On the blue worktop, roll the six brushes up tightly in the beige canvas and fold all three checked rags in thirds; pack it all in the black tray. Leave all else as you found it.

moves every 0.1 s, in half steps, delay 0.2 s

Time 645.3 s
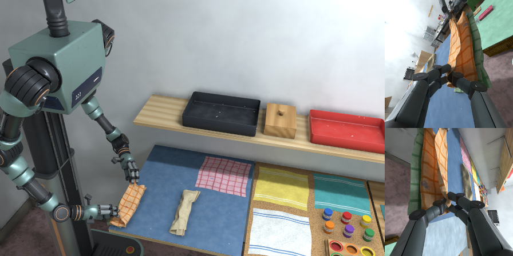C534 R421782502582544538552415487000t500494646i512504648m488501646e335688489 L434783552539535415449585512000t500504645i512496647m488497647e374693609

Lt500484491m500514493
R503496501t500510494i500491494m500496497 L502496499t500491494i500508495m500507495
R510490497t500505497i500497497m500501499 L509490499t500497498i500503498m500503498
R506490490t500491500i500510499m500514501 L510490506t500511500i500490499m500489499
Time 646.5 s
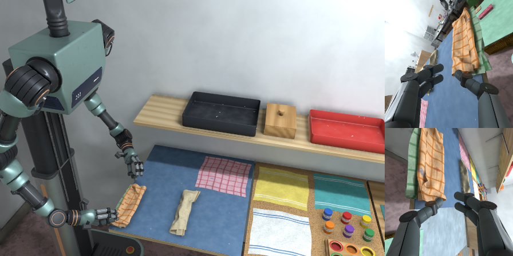C534 R420780493581544538552415487023t500479646i512519647m488520647e333687483 L437781560539535415449585512023t500521646i512481647m488481646e374692615

R481498507501500502500t500497500i500503500m500503500 L480498505501500502500t500503500i500496500m500497500
R479500508t500494500i500506500m500506500 L477500504t500506500i500494500m500494500
R479500508499500503500t500497500i500503500m500503500 L478500501
R481500511t500496500i500505500m500505500 L477500497t500504500i500496500m500495500
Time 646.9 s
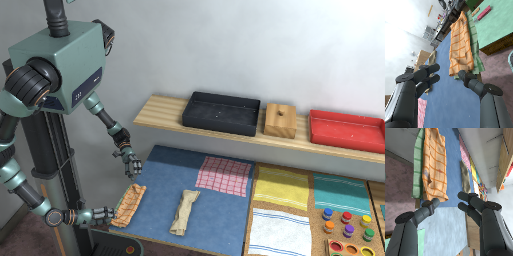C534 R416780494581545538552416487036t500473646i512526647m488526647e331686484 L433781561538536415448584513036t500527646i512474647m488474646e372690616

R484500516499502498500 L477502492499498498500t500504500i500497500
R486502524498504497500t500496500i500504500m500504500 L476502482500496496500i500497500m500497500
R489504532495504496500i500503500 L473502474499496491500t500504500i500496500m500496500
R490506538494504494500t500496500i500503500m500503500 L472504468500498488500m500497500
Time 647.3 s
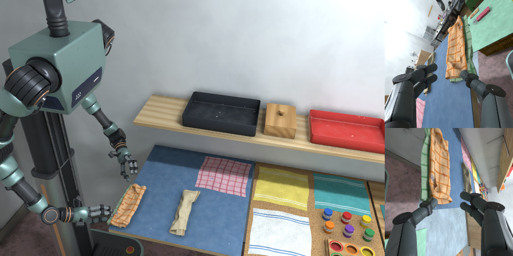C534 R412781498582545536552415487045t500469646i512530647m488531647e329684487 L427781560540536416449585512046t500532646i512470647m488469646e369689614

R490504538496504493500 L472504468499498491500
R495502524498504497500i500502500 L482502478499498494500
hold
hold
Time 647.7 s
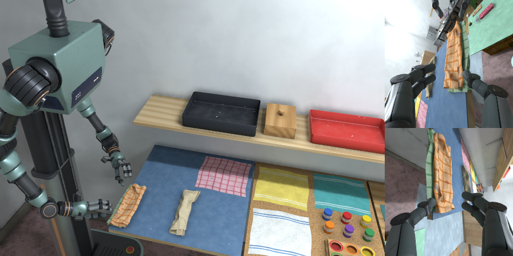C534 R410781505585542532548413488051t500465646i512533647m488533647e330684493 L422782554544532416455588510051t500535646i512467647m488467646e367690608

hold
R502500499
R500510500e502510499 L502510499e500510500
R500526500e500526500 L502526499e500526500
R503538501e500538500 L502538499e498538501
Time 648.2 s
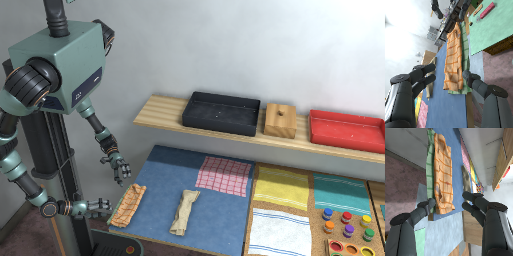C534 R410782505585542532548413488051t500465646i512534647m488533647e330685493 L422782554544532416455589510051t500535646i512467647m488467646e367690608

R503540501e498542501 L500540500e497540502
R502530499e498532501 L500532500e497532502
R500514500e497516499 L500516500e498516501
hold
